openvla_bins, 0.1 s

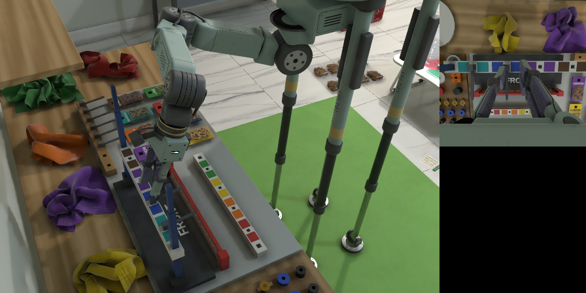R -148 80 1035, -32 78 53, -44 -62 65, 26. Base. Camera 1742, 0 -73 -68

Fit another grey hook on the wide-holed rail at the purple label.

127 115 139 128 128 128 56 128 128 128
